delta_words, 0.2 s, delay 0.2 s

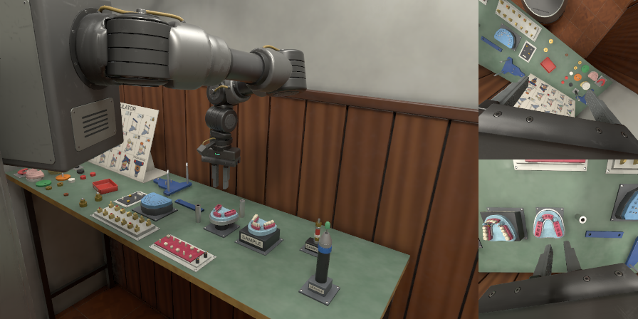R -48 448 1020, 0 100 0, -92 0 38, 23. L -578 159 1213, 0 100 0, -97 0 24, 110. Base. Camera 587, 1 34 94, 100 -2 0

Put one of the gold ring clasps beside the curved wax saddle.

R right 1 down 1 near 1 tipaway 0 L right 2 tipaway 0 B500500433
